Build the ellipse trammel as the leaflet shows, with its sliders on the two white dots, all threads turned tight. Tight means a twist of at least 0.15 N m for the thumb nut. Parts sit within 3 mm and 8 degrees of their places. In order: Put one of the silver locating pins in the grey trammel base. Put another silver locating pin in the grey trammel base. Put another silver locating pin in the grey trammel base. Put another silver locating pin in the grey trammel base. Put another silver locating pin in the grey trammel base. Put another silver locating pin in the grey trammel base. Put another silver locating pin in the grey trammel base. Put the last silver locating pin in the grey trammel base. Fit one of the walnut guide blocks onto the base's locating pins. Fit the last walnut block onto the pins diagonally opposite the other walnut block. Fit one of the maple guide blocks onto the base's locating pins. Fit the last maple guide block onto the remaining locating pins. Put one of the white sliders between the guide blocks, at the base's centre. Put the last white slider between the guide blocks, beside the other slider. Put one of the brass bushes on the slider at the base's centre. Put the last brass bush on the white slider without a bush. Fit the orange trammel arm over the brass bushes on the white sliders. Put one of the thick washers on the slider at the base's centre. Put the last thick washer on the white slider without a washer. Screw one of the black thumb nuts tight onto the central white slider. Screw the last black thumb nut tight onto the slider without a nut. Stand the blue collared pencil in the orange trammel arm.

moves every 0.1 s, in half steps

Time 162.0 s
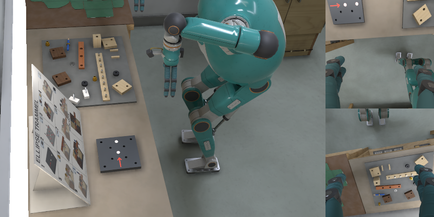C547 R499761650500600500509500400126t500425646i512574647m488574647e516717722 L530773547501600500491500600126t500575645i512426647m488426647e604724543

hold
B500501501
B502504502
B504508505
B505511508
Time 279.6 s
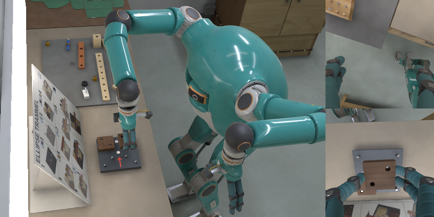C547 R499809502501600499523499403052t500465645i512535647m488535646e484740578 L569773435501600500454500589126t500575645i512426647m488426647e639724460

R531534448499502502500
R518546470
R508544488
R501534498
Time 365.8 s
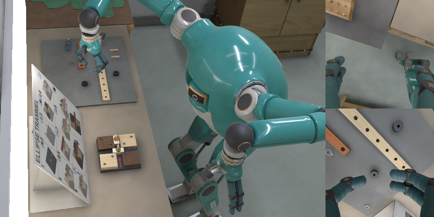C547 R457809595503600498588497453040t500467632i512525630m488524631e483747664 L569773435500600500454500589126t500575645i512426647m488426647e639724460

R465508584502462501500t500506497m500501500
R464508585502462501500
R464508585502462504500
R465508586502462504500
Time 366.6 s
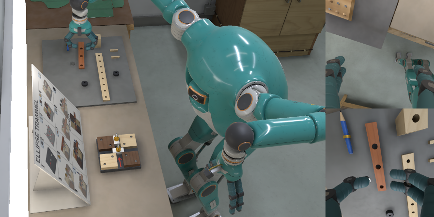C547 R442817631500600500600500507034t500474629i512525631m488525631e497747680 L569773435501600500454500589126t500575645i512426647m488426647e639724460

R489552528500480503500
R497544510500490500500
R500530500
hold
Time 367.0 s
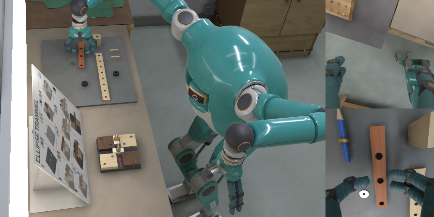C547 R441825633500600500599500514034t500474629i512525631m488525631e497748680 L569773435501600500454500589126t500575645i512426647m488426647e639724460

hold
hold
hold
hold
R500512500
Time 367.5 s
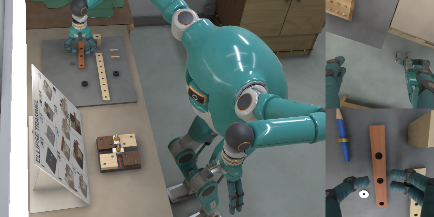C547 R441825633500600500599500514034t500474629i512525631m488525631e497748681 L569773435501600500454500589126t500575645i512426647m488426647e639724460

R500522500
R500524500
R500520500
hold
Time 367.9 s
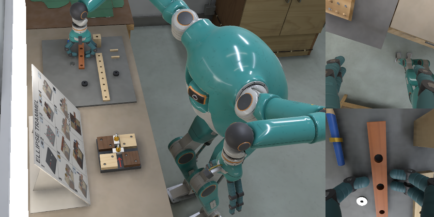C547 R441830633500600500599500514034t500474629i512525631m488525631e496749680 L569773435501600500454500589126t500575645i512426647m488426647e639724460

hold
R500502500t500503500i500496500m500496500
Rt500504500i500495500m500495500
hold
Rt500503500i500495500m500495500
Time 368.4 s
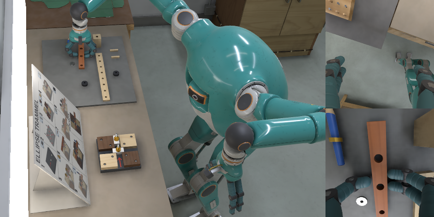C547 R441830633500600500599500514027t500477629i512521630m488521630e496749680 L569773435501600500454500589126t500575645i512426647m488426647e639724460

Rt500503500i500495500m500495500
Rt500503500i500495500m500495500
Rt500503500i500495500m500495500
Rt500500499i500499500m500499500
Rt500503499i500498499m500498499
Rt500505497i500497498m500497498
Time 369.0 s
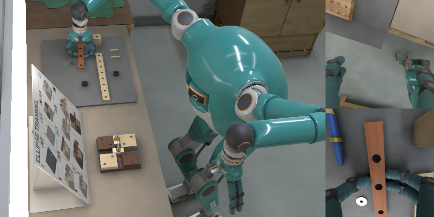C547 R441830633500600500599500514021t500478629i512516631m488517631e496749680 L569773435501600500454500589126t500575645i512426647m488426647e639724460

Rt500506497i500496498m500496498
Rt500507497i500494498m500495498
hold
Rm500494498
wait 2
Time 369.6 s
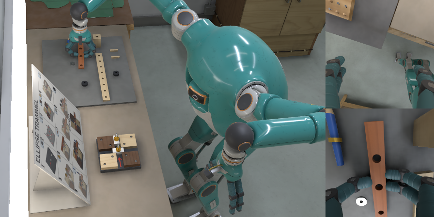C547 R442830633500600500599500514019t500480629i512516630m488516630e496749680 L569773435501600500454500589126t500575645i512426647m488426647e639724460

R500496500
R500492500
R500488500
R500486500
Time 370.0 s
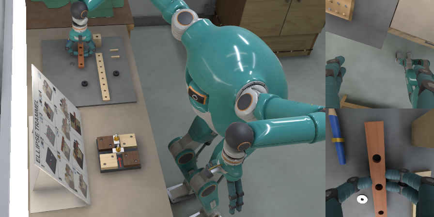C547 R442828633500600500599500514019t500480629i512516631m488516630e496749680 L569773435501600500454500589126t500575645i512426647m488426647e639724460

R502472494500510500500
R506458484500524500500
R514456462500538500500
R524462439500550500500
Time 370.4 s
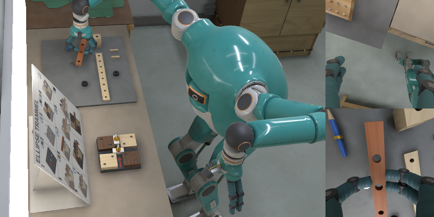C547 R444820627500600500600500492019t500480629i512516631m488516630e496748680 L569773435501600500454500589126t500575645i512426647m488426647e639724460

R532472420501560498500e475496476
R536482409501566498500e465496464
R538486403500568500500e461498459
R538490403500570500500e458498451
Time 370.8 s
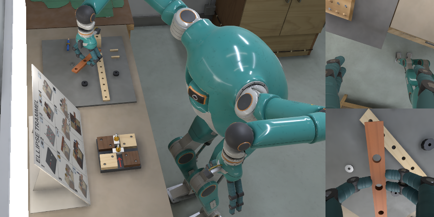C547 R452816607500600500584500445019t500480629i512516631m488516630e489748673 L569773435501600500454500589126t500575645i512426647m488426647e639724460

R537488405500570500500
R538488403498570499500
R538490403498568499500
R538490403498568499500
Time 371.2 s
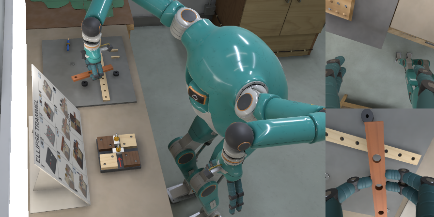C547 R460813585500600500545500411019t500480629i512516631m488516630e480747660 L569773435501600500454500589126t500575645i512426647m488426647e639724460

R538488403500570500500e464490422
R538488403499570502500e469486416
R538488403499570502500e475486415
R536490402498570499500e479490411
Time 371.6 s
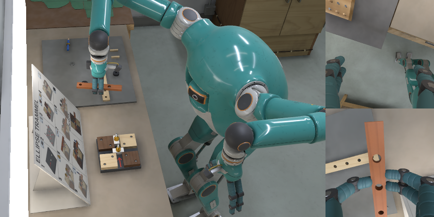C547 R468811564500600500494500400019t500480629i512516631m488516630e472745641 L569773435501600500454500589126t500575645i512426647m488426647e639724460

R535488404498568499500e484492408
R537488405499568502500e493486407
R538488403499568502500e500486402
R538488403499568502500e505488405
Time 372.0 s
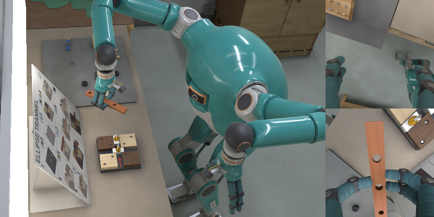C547 R477808542499600500446499416019t500480629i512516631m488516630e470742619 L569773435501600500454500589126t500575645i512426647m488426647e639724460

R538490403497570500500e514486401
R538490403497570500500
R537494408500566500500
R535504414500562500500
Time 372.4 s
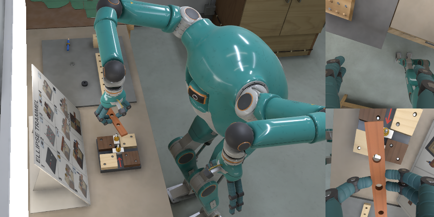C547 R485807521499600500411499454019t500480629i512516631m488516630e474740598 L569773435501600500454500589126t500575645i512426647m488426647e639723460

R527520431499554502500
R518532452499542502500
R508534475499526502500t500506498i500494496e509510474
R502530494497512500500e502504491
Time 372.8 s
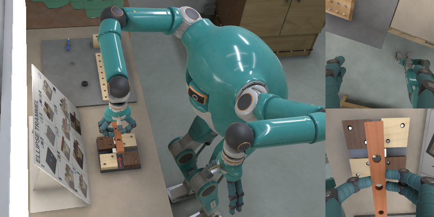C547 R488812512498600501402498479019t500479629i512516631m488516630e479742585 L569773435501600500454500589126t500575645i512426647m488426647e639724460

R500518500e497504503
hold
R500500500500500500500
R500498500
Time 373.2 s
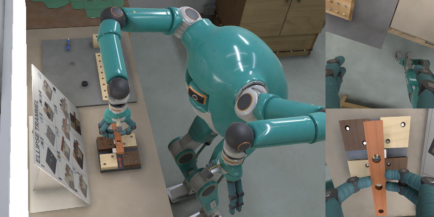C547 R488815512498600500402498480019t500479629i512515630m488516630e478743586 L569773435501600500454500589126t500575645i512426647m488426647e639724460

hold
hold
hold
R500510503
R499520504i500495498m500495497
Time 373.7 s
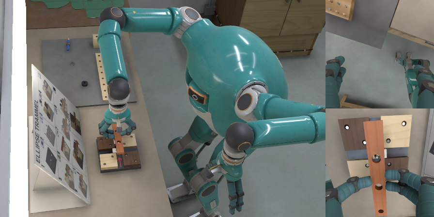C547 R488816513498600500402498480019t500479629i512515630m488516630e478743586 L569773435501600500454500589126t500575645i512426647m488426647e639724460

R499522502
R498520499
hold
hold
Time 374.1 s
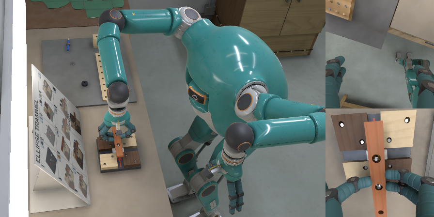C547 R488820513498600500402498480019t500479629i512515630m488516630e478746585 L569773435501600500454500589126t500575645i512426647m488426647e639724460

R500500500
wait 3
R502502501
R502504501500498500500
R500504500
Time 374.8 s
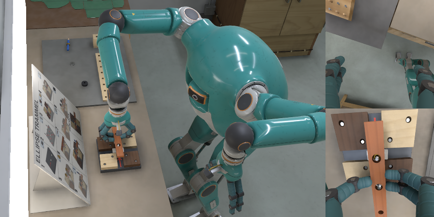C547 R488820513498600500402498480019t500479629i512515630m488516630e477746586 L569773435501600500454500589126t500575645i512426647m488426647e639724460

R500504500
R500506500
R500508500
hold
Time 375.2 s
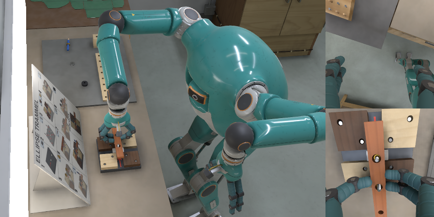C547 R488821513498600500402498479019t500479629i512515630m488516630e477746585 L569773435501600500454500589126t500575645i512426647m488426647e639724460

hold
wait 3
R500502500500502500500
R500506500
R500508500
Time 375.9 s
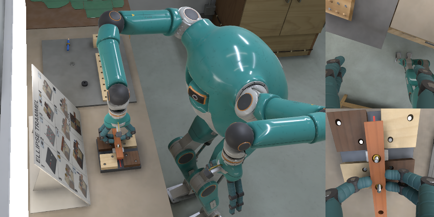C547 R488822513498600500402498480019t500479629i512515630m488516630e477747585 L569773435501600500454500589126t500575645i512426647m488426647e639724460

R500508500t500505498i500496499m500496499
Rt500502500i500499500m500499500
Rt500499500i500501500m500501500
Rt500498500i500502500m500502500
Rt500496500i500503500m500503500
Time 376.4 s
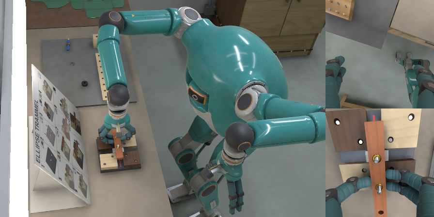C547 R488823513498600500402498480022t500478630i512517630m488517630e477747585 L569773435501600500454500589126t500575645i512426647m488426647e639724460

Rt500495500i500504499m500504499
Ri500506500m500506500
Rt500499500
Rt500501500
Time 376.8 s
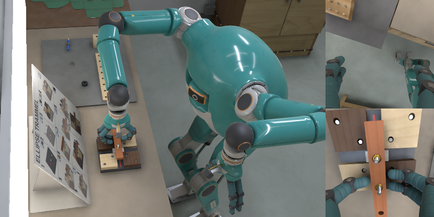C547 R488823513498600500402498480032t500473629i512522630m488522630e477747585 L569773435501600500454500589126t500575645i512426647m488426647e639724460

hold
hold
hold
R500482500t500502500i500499500
R499462504t500505499i500498499m500498499
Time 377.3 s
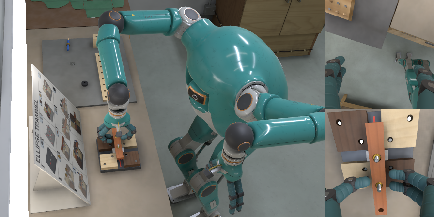C547 R488820513498600499402498480030t500476629i512523630m488524630e477747585 L569773435501600500454500589126t500575645i512426647m488426647e639724460

R489452522t500502500i500499500m500499500
R477456546t500503499i500498499m500498499
R464470569t500504498i500497499m500496499e480476572
R456486588t500505498i500496499m500495499e477484588
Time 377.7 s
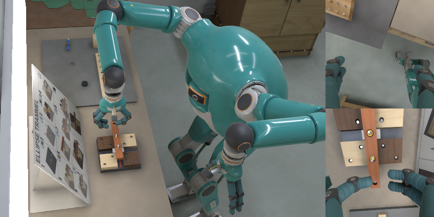C547 R482812524498600499402498480023t500480628i512521629m488521629e475741596 L569773435501600500454500589126t500575645i512426647m488426647e639724460

R451496597t500500501i500499501m500498501e479492595
R449502599t500499501i500500501m500500501e483498599
R451504597501500498500t500497502e490500597
R451504597
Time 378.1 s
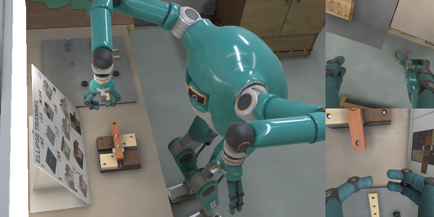C547 R471813546499600499402499480023t500480629i512520630m488519630e471740618 L569773435500600500454500589126t500575645i512426647m488426647e639724460

R451504597
R449504599
R448504598
R449504596e521502584
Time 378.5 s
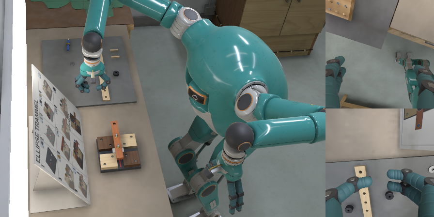C547 R460814568499600499402499480024t500479630i512520630m488520630e473743639 L569773435500600500454500589126t500575645i512426647m488426647e639724460

R451504597501500498500e526498577
R452502596
R451502597
R448504598
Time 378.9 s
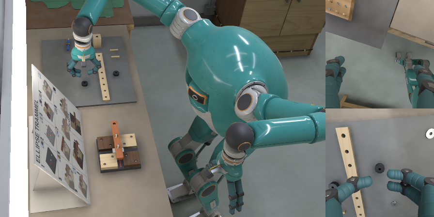C547 R449814590500600500402500480024t500479630i512520630m488520630e479744656 L569773435500600500454500589126t500575645i512426647m488426647e639724460

R449504596
R451504595
R451508595
R454514590
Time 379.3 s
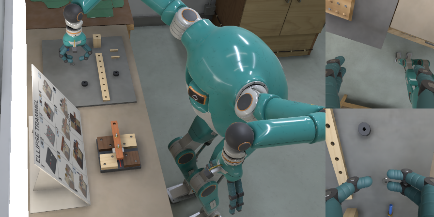C547 R439815609500600500402500480024t500479630i512520630m488520630e485746668 L569773435500600500454500589126t500575645i512426647m488426647e639724460

R463526574500500500500
R473538553
R484542528e500500500
R495536509e495502496
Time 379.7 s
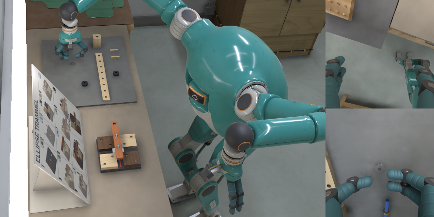C547 R433823621500600500402500480024t500479630i512520630m488520630e487748671 L569773435501600500454500589126t500575645i512426647m488426647e639724460

R498518499e495504496
hold
R500500500
hold
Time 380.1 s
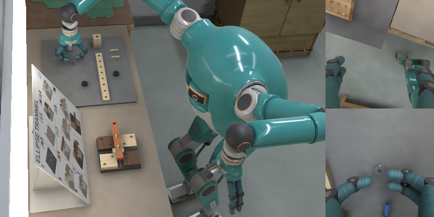C547 R433825621500600500402500480024t500479630i512520630m488520630e487748670 L569773435501600500454500589126t500575645i512426647m488426647e639724460

hold
hold
R500512497
R500522497
R501524498
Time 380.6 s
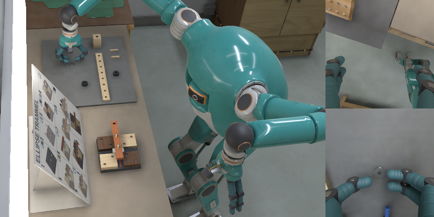C547 R433828621500600500402500480024t500479630i512520630m488520630e486749670 L569773435501600500454500589126t500575645i512426647m488426647e639724460

R500520500
hold
R500502500
Rt500505500i500496500m500496500
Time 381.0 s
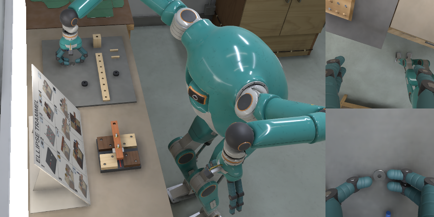C547 R433830621500600500402500480024t500479629i512520630m488520630e486749670 L569773435501600500454500589126t500575645i512426647m488426647e639724460

Rt500506500
Ri500496500m500496500
Ri500496500m500496500
Rt500502500i500496500m500496500
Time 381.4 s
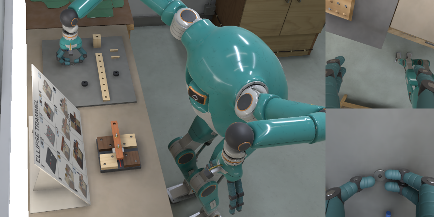C547 R433830621500600500402500480014t500484629i512516630m488515630e486749670 L569773435501600500454500589126t500575645i512426647m488426647e639724460

Rt500497500i500501500m500496500
Ri500501500m500496500
Rm500496500
Rm500496501
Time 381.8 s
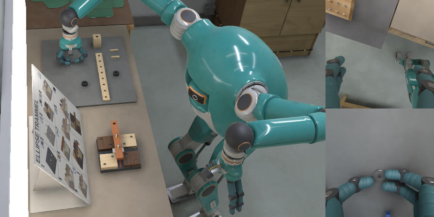C547 R433830621500600500402500480014t500481629i512516630m488510630e486749670 L569773435501600500454500589126t500575645i512426647m488426647e639724460

Rm500496501
Rm500495500
Rm500495500
Rt500503500i500499500m500499500
Rt500505499i500497499m500499499
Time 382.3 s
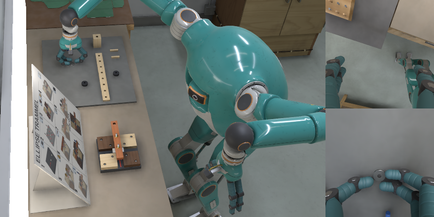C547 R433830621499600500402499480013t500481629i512517630m488506630e486749670 L569773435501600500454500589126t500575645i512426647m488426647e639724460

Rt500505499
Rt500504499i500497499
R500502500i500497499
Ri500496499m500499500
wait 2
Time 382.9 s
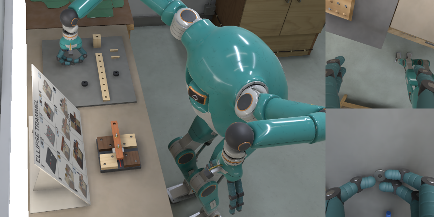C547 R433830621500600500402500480009t500484629i512516630m488505630e486749670 L569773435501600500454500589126t500575645i512426647m488426647e639724460

R500498500
R500492500
R498488499
R498484499
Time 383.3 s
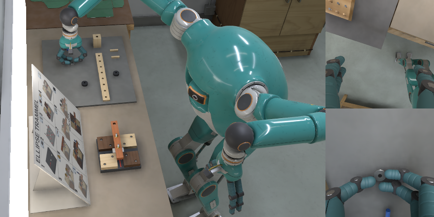C547 R433828621500600500402500480009t500485629i512516631m488505630e486749670 L569773435501600500454500589126t500575645i512426647m488426647e639724460

R502472494
R507458485
R518454463
R530458441
